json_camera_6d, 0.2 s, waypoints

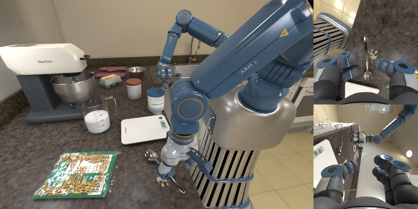R 44 -114 671, 4 50 -87, 0 -87 -50, 30, tips 0 -27 116, 15 25 117, -15 26 117. L 58 176 401, -2 85 52, -78 31 -54, 26, tips 0 25 108, 15 -23 109, -15 -23 109. Camera 1343, 0 -87 -50
{"right": {"position": [0.044, -0.114, 0.671], "rotation": [0.999, -0.024, 0.033, -0.004, -0.867, -0.498], "gripper": 0.030, "thumb": [0.000, -0.027, 0.116], "index": [0.015, 0.025, 0.117], "middle": [-0.015, 0.026, 0.117]}, "left": {"position": [0.058, 0.176, 0.401], "rotation": [0.620, 0.419, -0.663, -0.784, 0.313, -0.535], "gripper": 0.026, "thumb": [0.000, 0.025, 0.108], "index": [0.015, -0.023, 0.109], "middle": [-0.015, -0.023, 0.109]}}

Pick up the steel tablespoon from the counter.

{"right": {"position": [0.044, -0.114, 0.671], "rotation": [0.999, -0.024, 0.033, -0.004, -0.867, -0.498], "gripper": 0.030, "thumb": [0.000, -0.027, 0.116], "index": [0.015, 0.026, 0.117], "middle": [-0.015, 0.026, 0.117]}, "left": {"position": [0.054, 0.178, 0.409], "rotation": [0.621, 0.418, -0.663, -0.784, 0.314, -0.536], "gripper": 0.026, "thumb": [0.000, 0.025, 0.108], "index": [0.015, -0.023, 0.109], "middle": [-0.015, -0.023, 0.109]}}
